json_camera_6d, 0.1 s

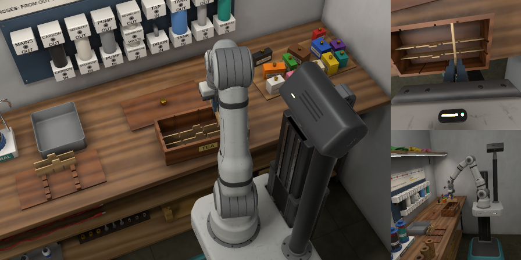R 74 -79 1717, 3 63 78, 96 -23 15, 3. Base. Camera 1463, -3 -62 -78
{"arm": {"position": [0.074, -0.079, 1.717], "rotation": [-0.271, -0.746, 0.608, 0.962, -0.229, 0.148], "gripper": 0.003}, "base": [0.000, 0.000, 0.000]}

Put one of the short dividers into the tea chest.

{"arm": {"position": [0.085, -0.075, 1.730], "rotation": [-0.300, -0.738, 0.605, 0.953, -0.252, 0.167], "gripper": 0.000}, "base": [0.000, 0.000, 0.000]}
